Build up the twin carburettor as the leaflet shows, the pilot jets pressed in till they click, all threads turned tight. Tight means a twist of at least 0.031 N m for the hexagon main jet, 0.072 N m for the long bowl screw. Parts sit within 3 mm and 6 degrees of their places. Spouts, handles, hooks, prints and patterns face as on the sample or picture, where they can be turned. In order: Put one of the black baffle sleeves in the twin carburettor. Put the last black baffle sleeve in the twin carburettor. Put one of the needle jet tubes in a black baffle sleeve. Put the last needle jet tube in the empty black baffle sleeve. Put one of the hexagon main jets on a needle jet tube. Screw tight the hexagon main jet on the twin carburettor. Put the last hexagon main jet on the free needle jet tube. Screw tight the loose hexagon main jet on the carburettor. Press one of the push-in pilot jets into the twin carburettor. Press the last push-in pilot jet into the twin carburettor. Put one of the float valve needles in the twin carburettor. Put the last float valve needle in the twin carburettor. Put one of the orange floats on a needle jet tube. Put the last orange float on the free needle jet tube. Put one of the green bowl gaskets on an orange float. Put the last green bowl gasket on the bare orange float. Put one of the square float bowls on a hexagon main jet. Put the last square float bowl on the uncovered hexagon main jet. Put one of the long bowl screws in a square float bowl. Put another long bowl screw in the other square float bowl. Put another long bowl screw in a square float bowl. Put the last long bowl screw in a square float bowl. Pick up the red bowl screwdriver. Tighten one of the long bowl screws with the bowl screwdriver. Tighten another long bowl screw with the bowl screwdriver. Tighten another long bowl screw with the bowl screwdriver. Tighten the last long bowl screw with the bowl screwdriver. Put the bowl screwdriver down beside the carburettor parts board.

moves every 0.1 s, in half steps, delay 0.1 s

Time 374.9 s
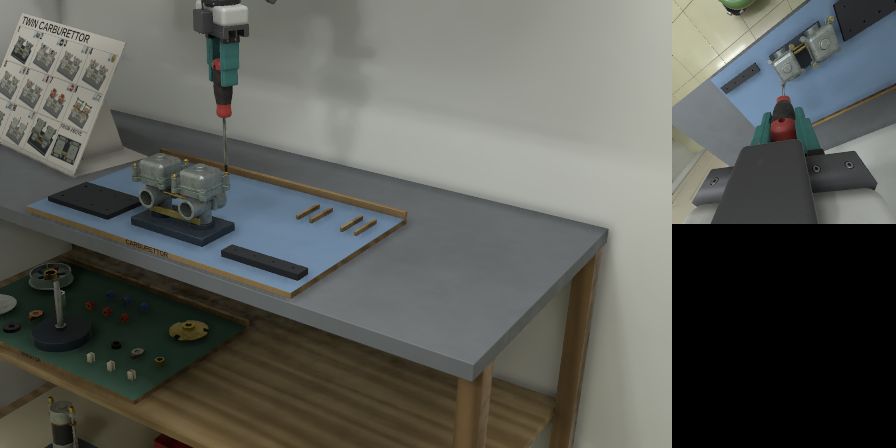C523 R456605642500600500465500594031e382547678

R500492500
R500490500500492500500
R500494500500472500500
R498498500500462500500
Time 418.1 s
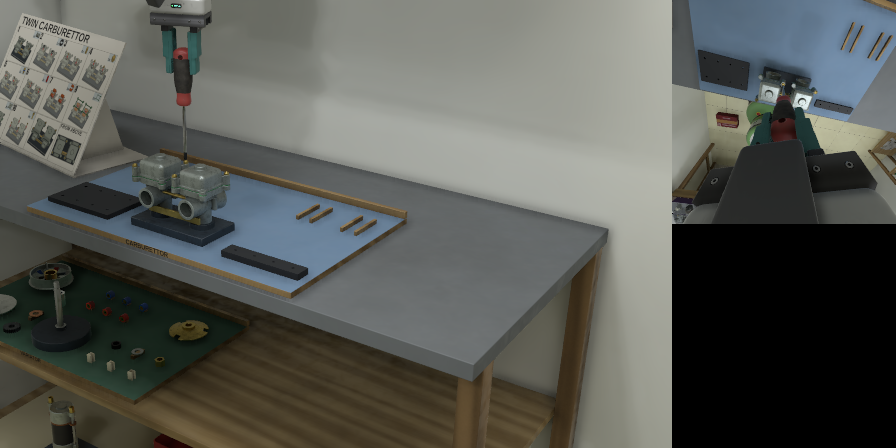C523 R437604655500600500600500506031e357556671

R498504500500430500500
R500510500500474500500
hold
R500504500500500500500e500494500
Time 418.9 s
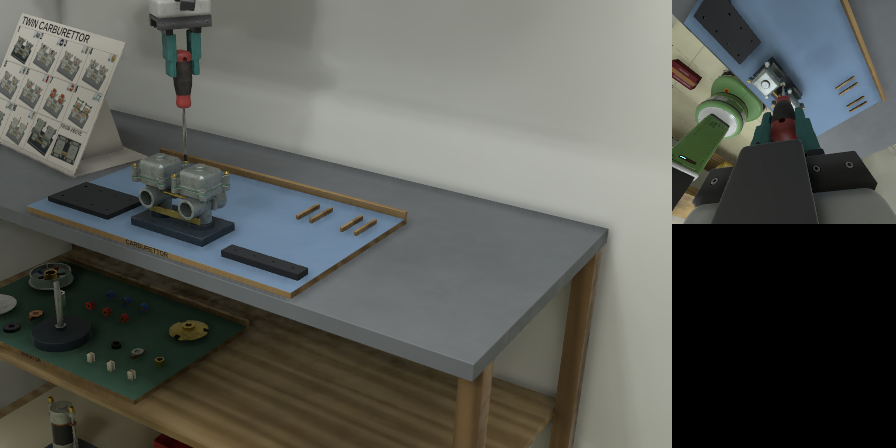C523 R437605655500600500588500547031e356555671

R500504498500596500500
R500504498500618500500
R500504498500614500500
R500504498500588500500
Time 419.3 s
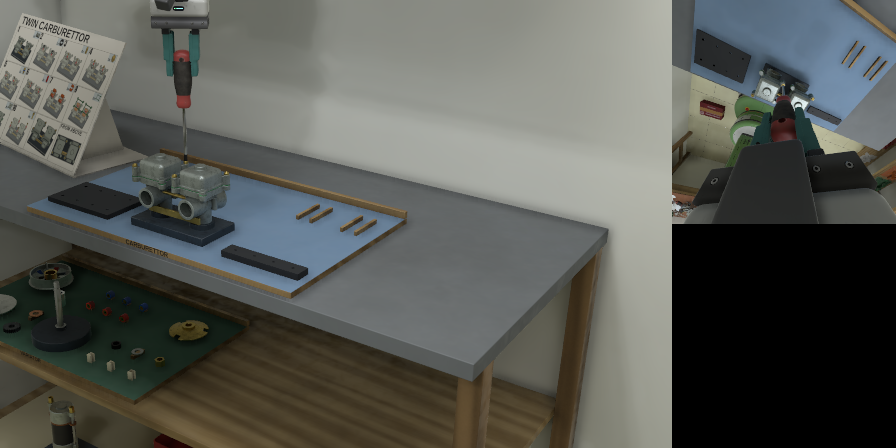C523 R437605655500600500599500484031e356554671

R500504498500560500500
R500504498500544500500
R500504500500542500500
R500504500500542500500
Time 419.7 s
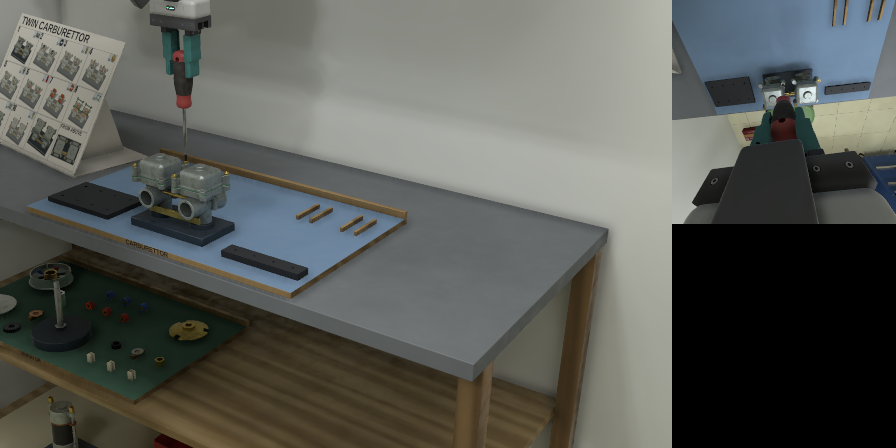C523 R437605655500600500581500442031e356554671

R500504500500540500500
R500504498500540500500
R500504498500540500500e502516498
R500504498500540500500
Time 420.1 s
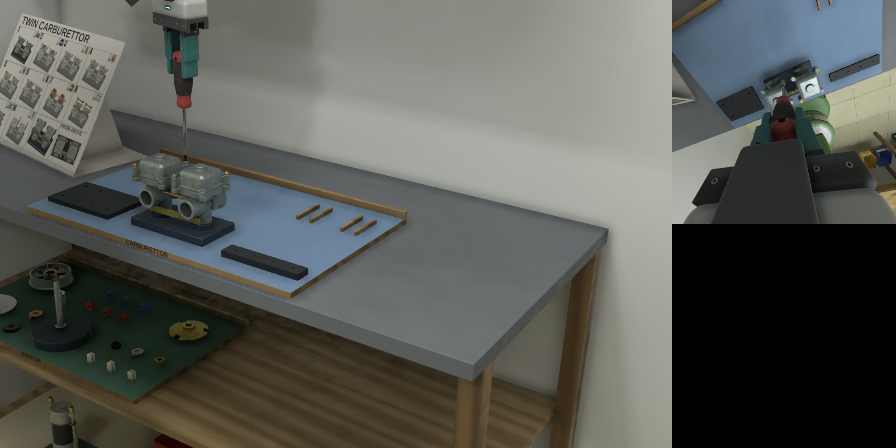C523 R437605654500600500565500424031e356554671

R500504498500542500500
R500504500500542500500
R500504500500546500500
R500504500500572500500
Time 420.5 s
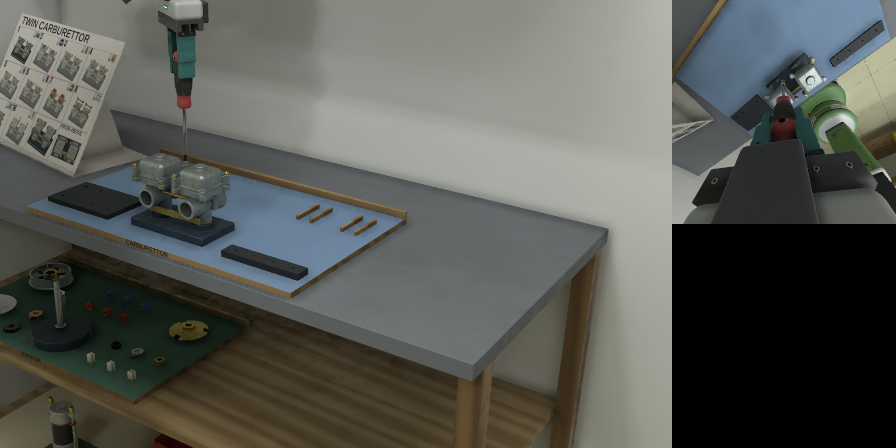C523 R437605654500600500540500408031e356555671

R498504498500600500500
R498504498500616500500e502506498
R498504498500620500500
R498504500500620500500
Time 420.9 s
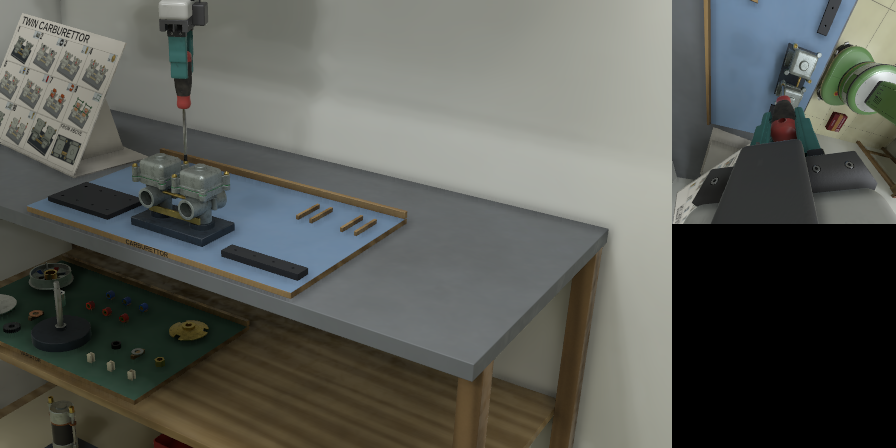C523 R437605654500600500460500408031e356555671

R498504500500616500500
R500504500500588500500e500510498
R500504500500560500500
R500504500500544500500
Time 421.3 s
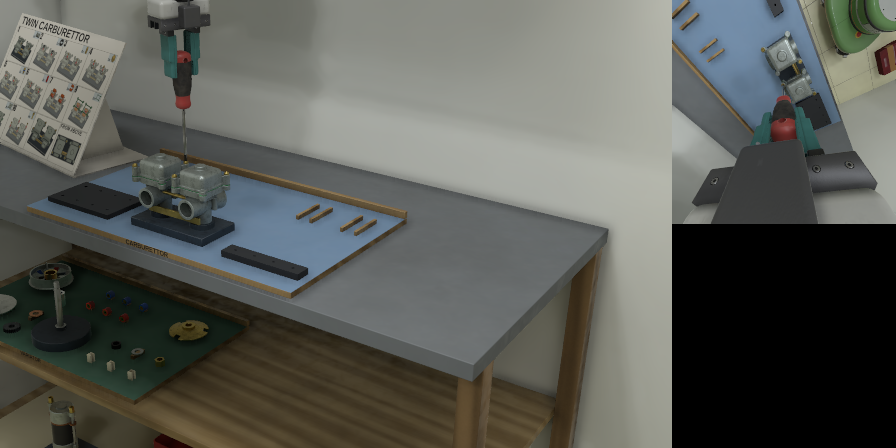C523 R436605654500600500416500447031e356555670

R500504500500542500500
R500504500500542500500
R500504500500546500500
R500504500500572500500
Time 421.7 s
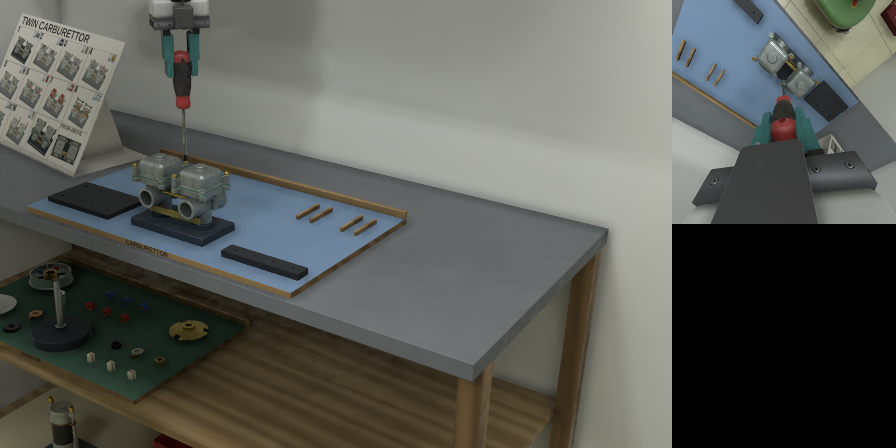C523 R436605654500600500403500474031e356555671

R500504500500600500500e496506499
R500504500500616500500
R500504502500620500500
R500504502500620500500
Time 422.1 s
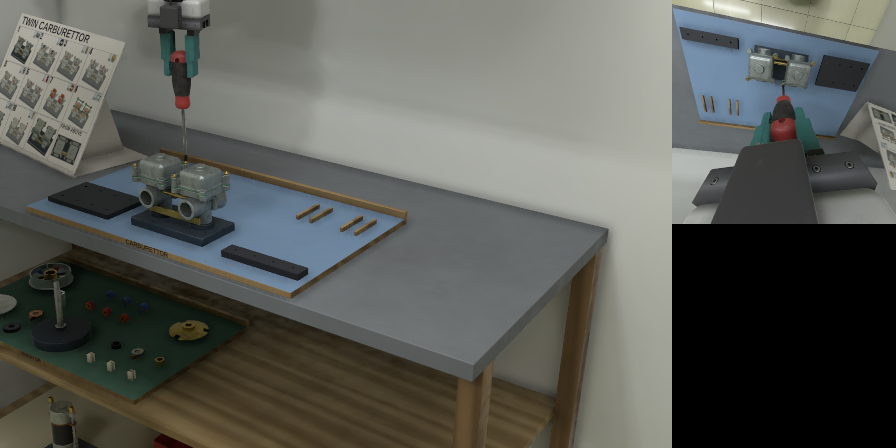C523 R436605654500600501410500543031e356554671

R500502502500612500500e500508498
R500502500500572500500
R500498500500530500500
hold
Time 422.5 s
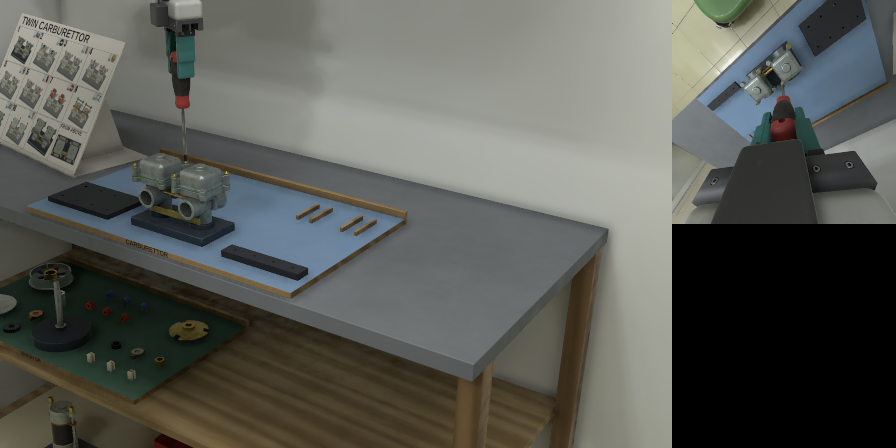C523 R436605655500600500453500588031e355555670

R500494500
R500494498
R500494498500492500500
R500496498500452500500
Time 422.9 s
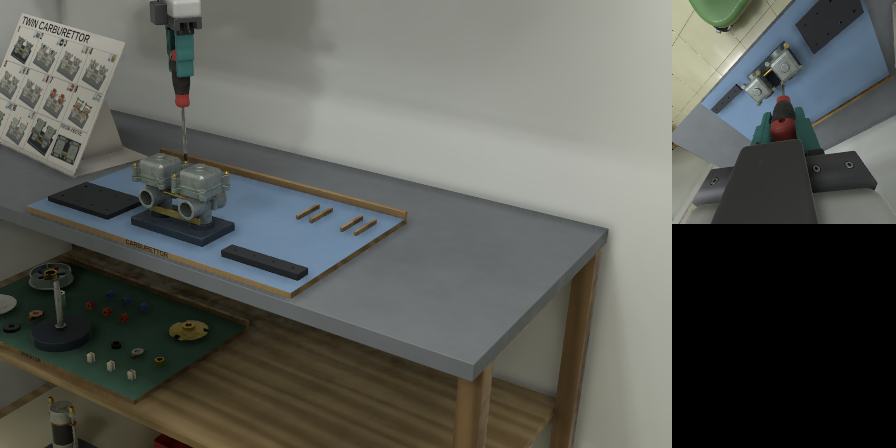C523 R436604655500600500453500588031e355555670

R500498498500410500500
R500500498500388500500e504492501
R500498498500384500500
R500498500500382500500e502500500
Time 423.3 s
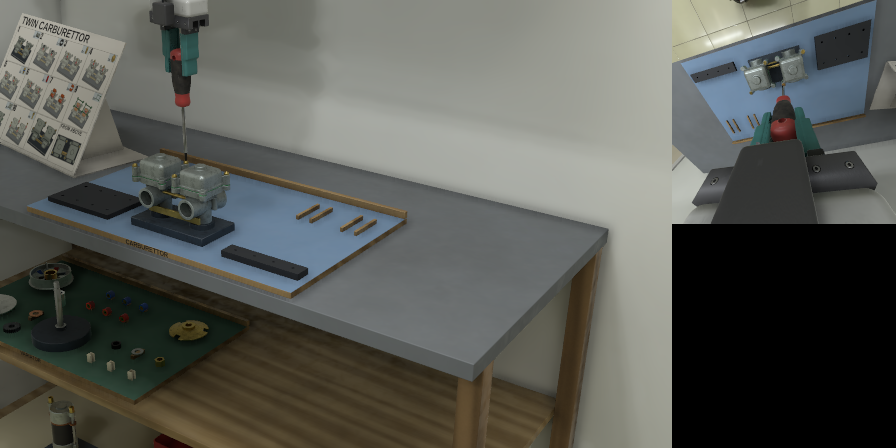C523 R436604654500600500410500543031e356554671

R500500498500382500500
R500498498500382500500e502508500
R500498498500382500500e504494501
R500500500500382500500e498488502
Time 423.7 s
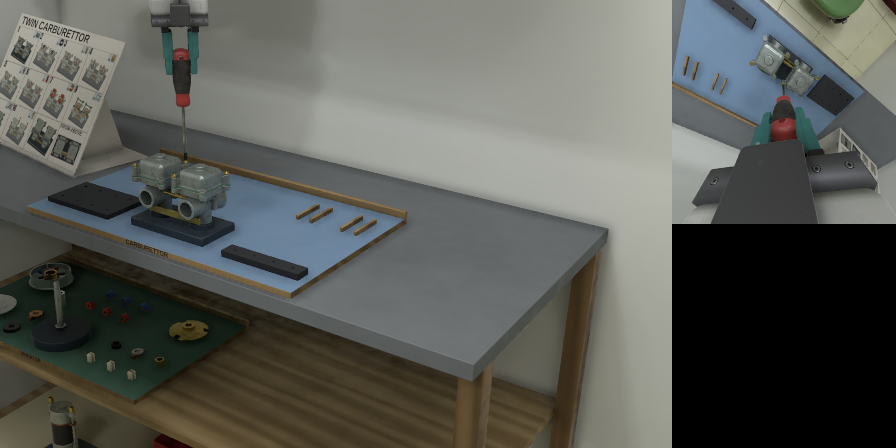C523 R436604654500600500409500460031e356556671

R502500500500382500500
R502500500500382500500e504500501
R502498500500382500500e500492502
R500498500500384500500
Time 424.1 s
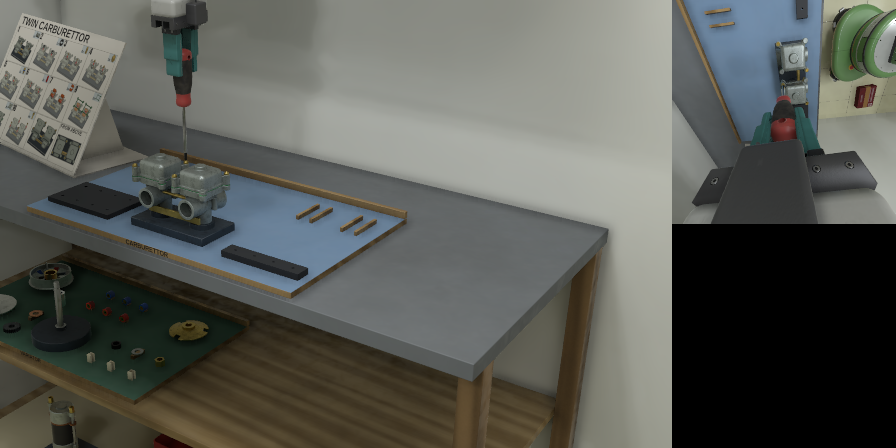C523 R437604654500600500471500404031e356554671

R500500500500384500500e500506500
R502500500500382500500
R502498500500382500500e502508500
R500498500500382500500e502494500
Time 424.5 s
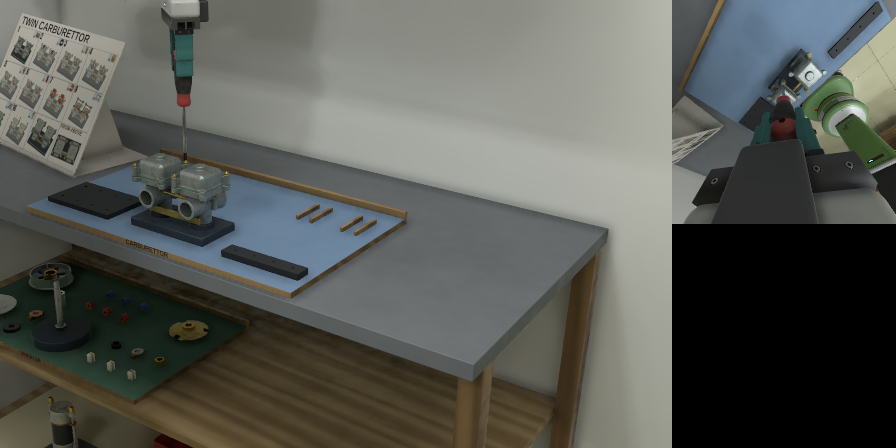C523 R437604654500600500553500415031e357556671

R500498500500382500500e496492501
R500498502500382500500e498496500
R500500502500382500500e494492501
R500500502500382500500
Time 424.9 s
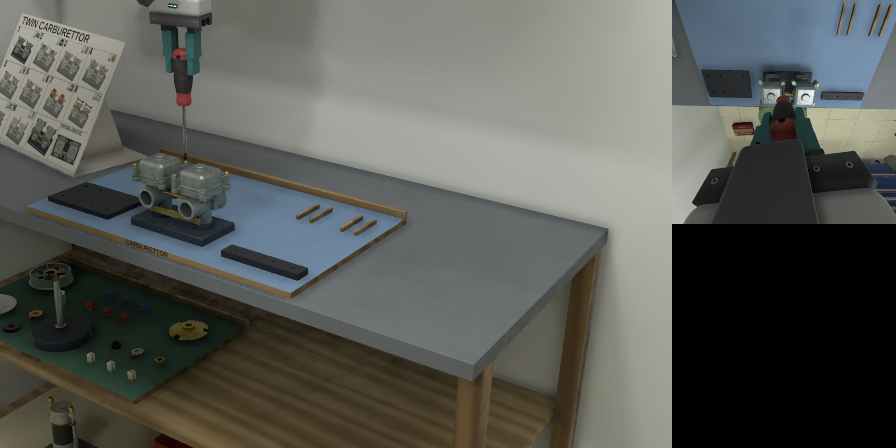C523 R437604655500600500599500484031e356554671

R498500500500390500500e500504498
R500504500500430500500
R500510500
R500508500500496500500
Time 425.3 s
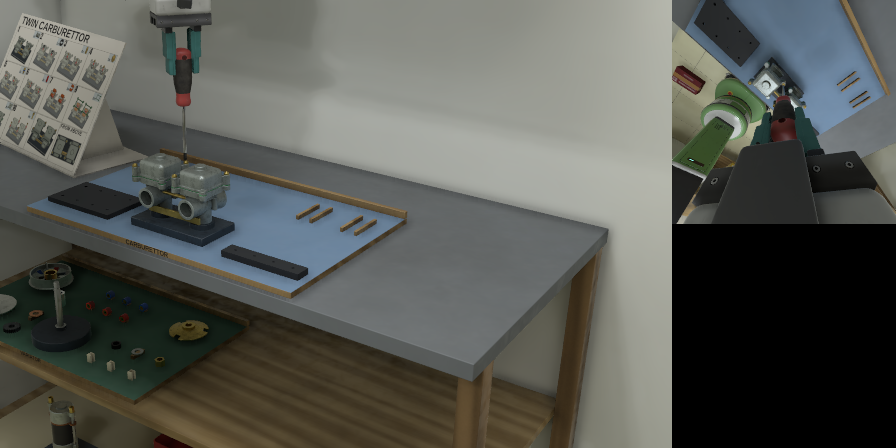C523 R437605655500600500589500546031e356556671

hold
R498502498500500500500
hold
hold
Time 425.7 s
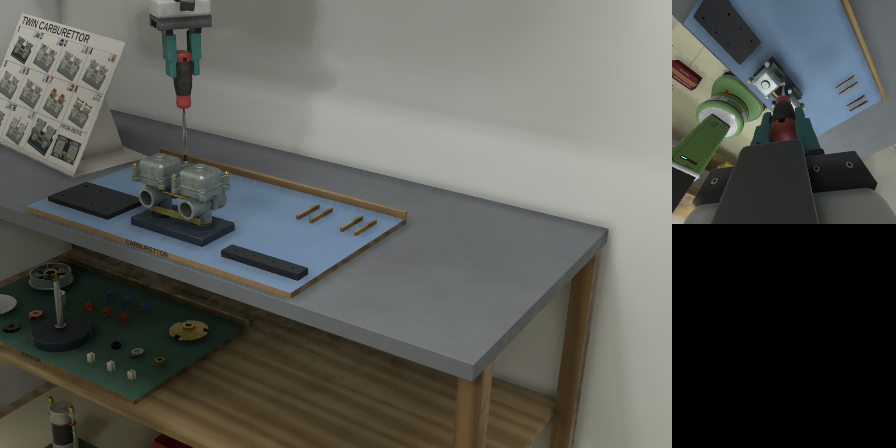C523 R437605655500600500589500546031e356556670

R500504500500548500500
R502504498500596500500e502488502
R502504498500616502500
R502504498500620502500e503502503
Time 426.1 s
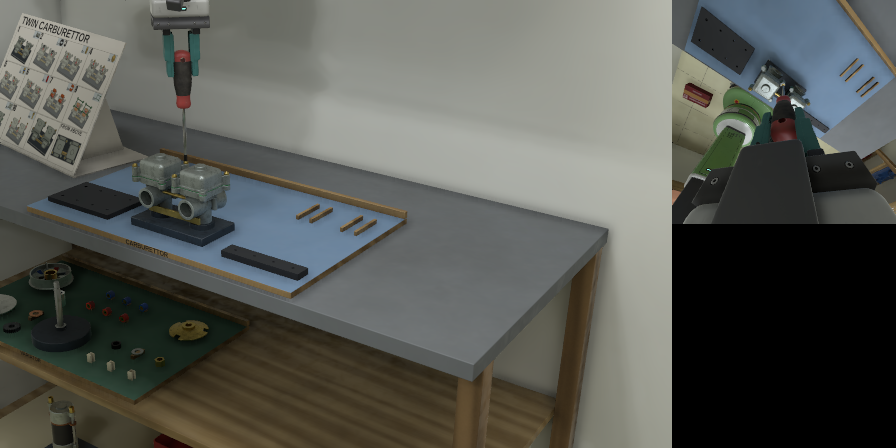C523 R437605655500600500600500495031e356554671

R500504498500620500500
R498504498500620500500
R498504498500620500500
R498504498500620500500e500508498
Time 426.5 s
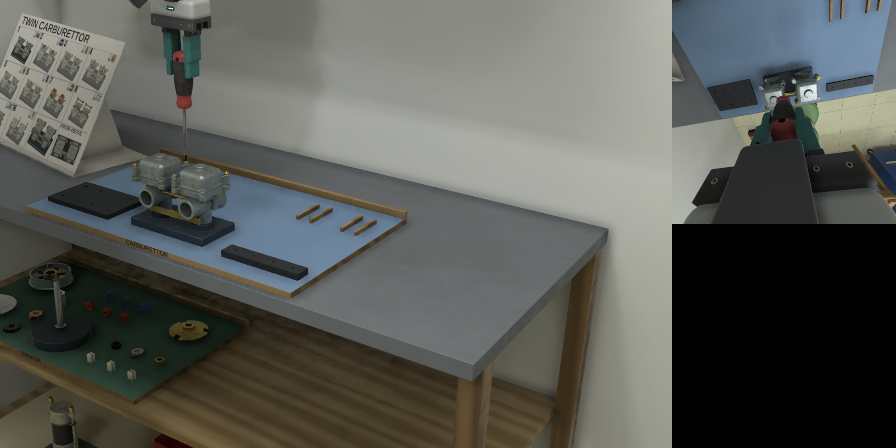C523 R437605654500600500569500428031e356554671

R498504498500620500500
R500504498500620500500
R498504498500620500500
R498504498500620500500e502504498
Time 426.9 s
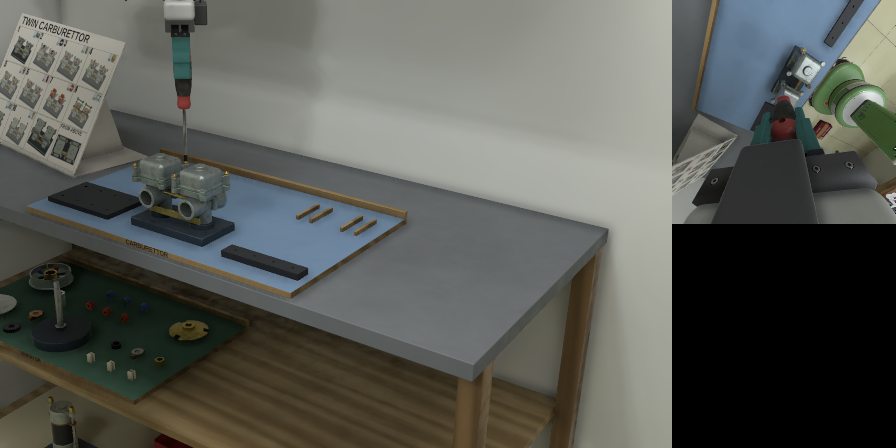C523 R437605654500600500491500400031e356554671

R498504500500620500500
R500504500500620500500
R498504500500620500500e498504498
R498504500500620500500
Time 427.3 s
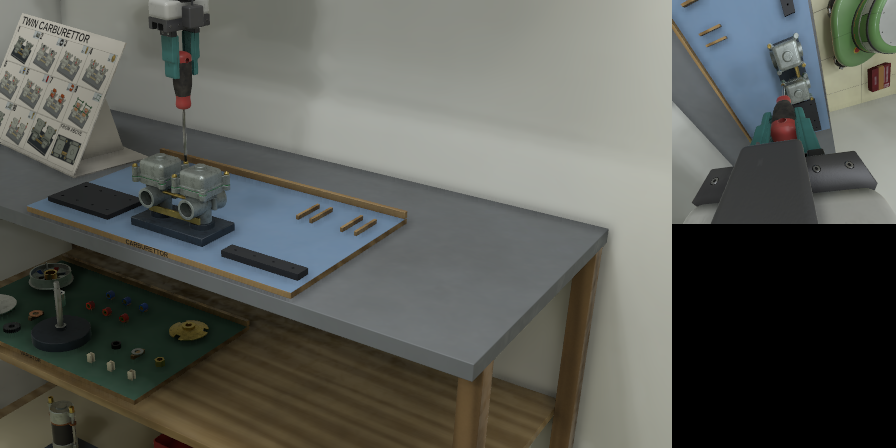C523 R436605654500600500419500441031e356555671

R498504500500620500500
R500504500500620502500
R500504500500620502500e502508500
R500502502500620502500
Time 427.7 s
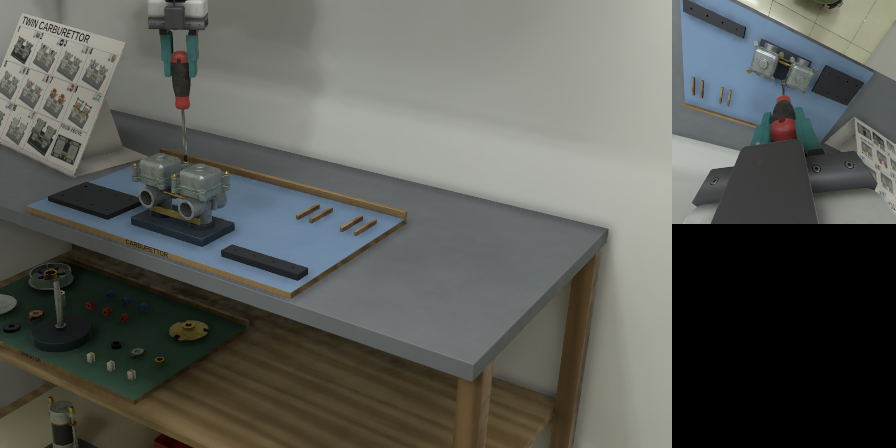C523 R436605654500600501403500523031e356554671

R500504502498620500500
R500502502500612500500e500504498
R500500500500572500500
R500498500500530500500
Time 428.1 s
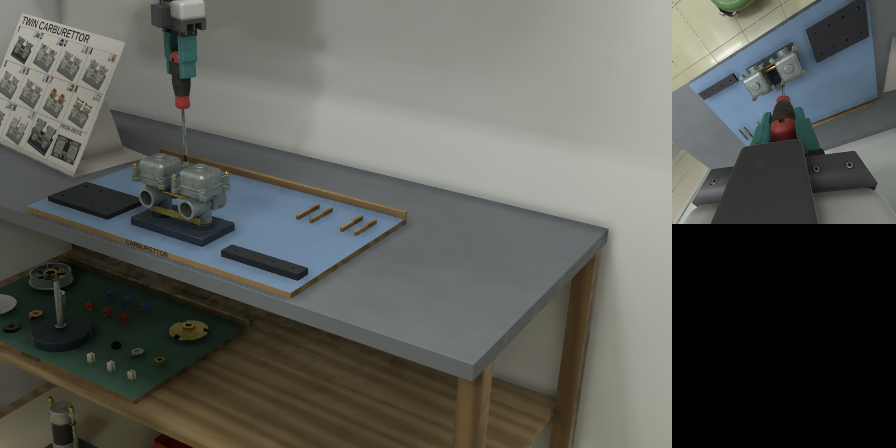C523 R436605655500600500451500587031e355555670

hold
R500494498
R500492498
R500494498500492500500
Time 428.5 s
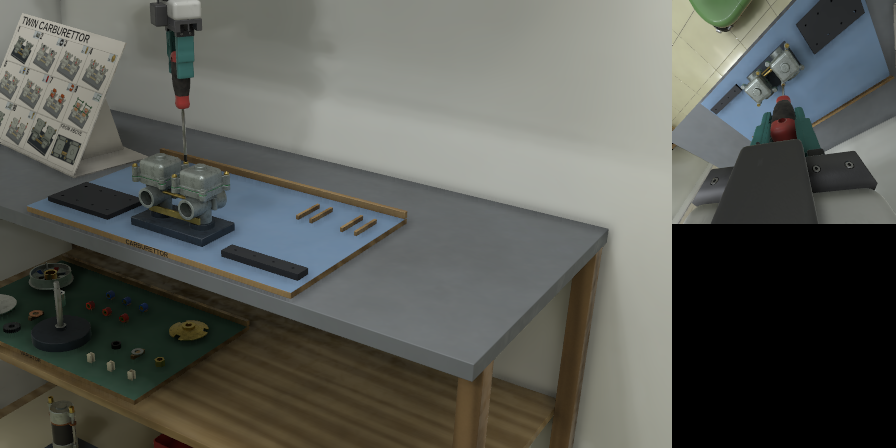C523 R436604655500600500454500589031e355555670

R498496500500452500500
R500498498500410500500e504498501
R500500498500388500500e500492502
R500500498500384500500
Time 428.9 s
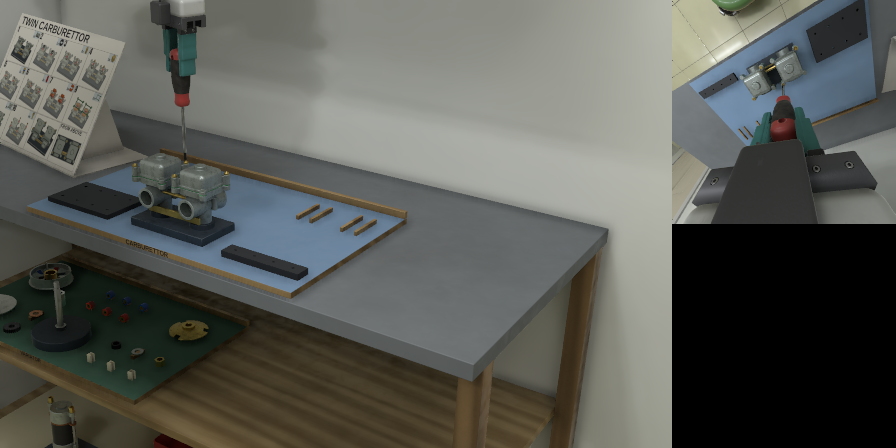C523 R436604655500600500420500561031e356554671

R500498498500382500500
R500498498500382500500
R500500498500382500500e502500500
R500500498500382500500e500488502
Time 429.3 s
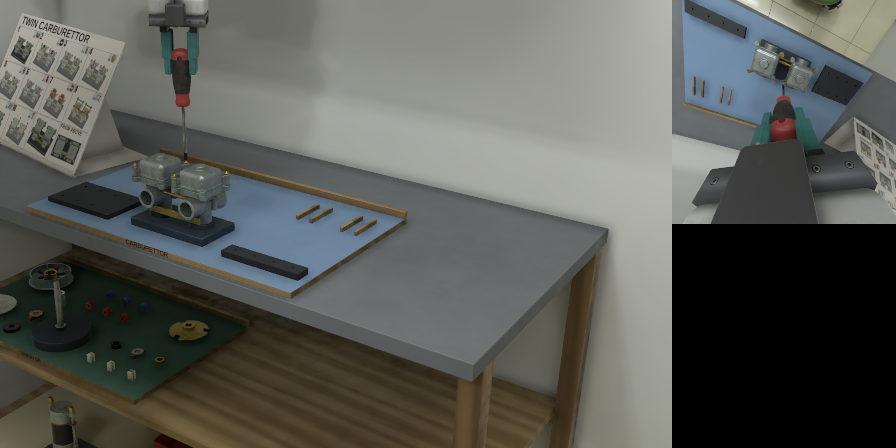C523 R436604654500600500402500480031e356556670

R502498500500382500500
R502498500500382500500e500492502
R502500500500382500500
R502498498500382500500e500498502
